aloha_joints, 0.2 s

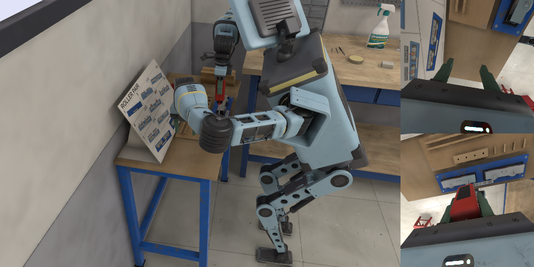R joints 151 18 -96 112 -63 83 -91, 385 -20 199, 1 0 -100, 2 -100 0, 44. L joints 134 45 -97 109 -81 89 -27, 491 203 112, 0 0 -100, -100 1 0, 62. Torso joints 338. Base. Camera 210 1278 951, 16 -78 -61, -98 -21 1
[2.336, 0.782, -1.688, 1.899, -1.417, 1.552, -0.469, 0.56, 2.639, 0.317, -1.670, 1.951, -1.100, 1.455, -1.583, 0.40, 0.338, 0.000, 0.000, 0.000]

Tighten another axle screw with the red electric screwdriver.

[2.336, 0.781, -1.688, 1.898, -1.416, 1.553, -0.470, 0.56, 2.627, 0.318, -1.666, 1.956, -1.112, 1.457, -1.619, 0.29, 0.338, 0.000, 0.000, 0.000]
